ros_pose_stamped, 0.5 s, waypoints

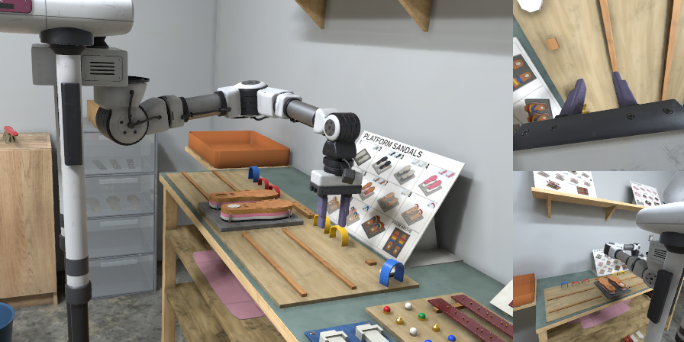R 674 -316 95, -1 0 -100, -100 2 1, 43. Base. Camera 50 -1341 508, 37 90 -25, 93 -37 6
pose: {position: {x: 0.6735, y: -0.3156, z: 0.0953}, orientation: {x: 0.700, y: -0.714, z: -0.004, w: 0.006}}
gripper: {position: 0.0433}
base: {forward: 0.0000, left: 0.0000, turn_left: 0.000}

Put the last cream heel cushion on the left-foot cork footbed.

pose: {position: {x: 0.7479, y: -0.4448, z: 0.0719}, orientation: {x: 0.696, y: -0.718, z: 0.000, w: 0.005}}
base: {forward: -0.0002, left: 0.0001, turn_left: 0.000}
